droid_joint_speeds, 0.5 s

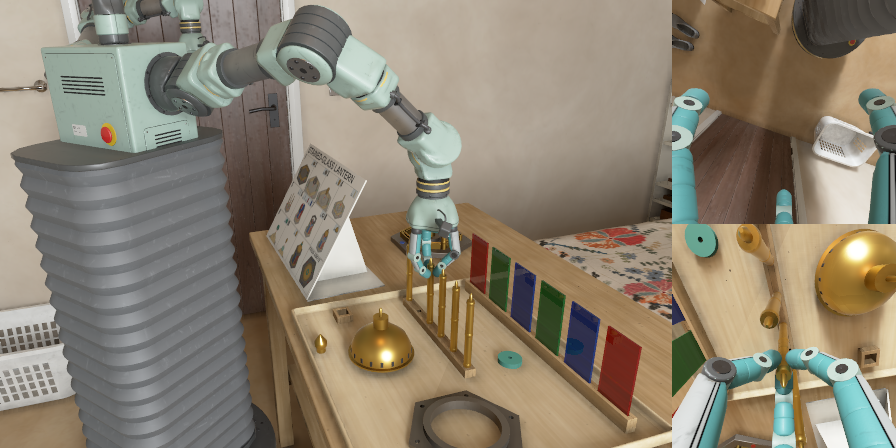R joints 45 112 -89 93 -88 56 42, 147 -685 920, 0 0 -100, -15 99 0, 7, tips 0 -11 145, 9 5 146, -10 6 146. L joints 117 43 -91 113 -106 120 -137, 410 188 1204, 0 0 -100, -98 -22 0, 142, tips 0 82 147, 71 -41 147, -71 -41 147. Torso joints 436. Base. Camera -714 -1067 1371, 77 53 -35, 56 -83 -4

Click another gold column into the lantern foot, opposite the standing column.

[-0.06, 0.08, 0.22, 0.09, -0.06, 0.18, 0.02, 0.92, 0.000, 0.000, 0.002, 0.000, 0.000, 0.000, 0.000, 0.000, 0.000, 0.00, 0.00, 0.00, 0.00, 0.00, 0.00, 0.00, 0.00, 0.000, 0.000, 0.000, 0.000, 0.000, 0.000, 0.000, 0.000, 0.000, 0.000, 0.000, 0.000, 0.000]
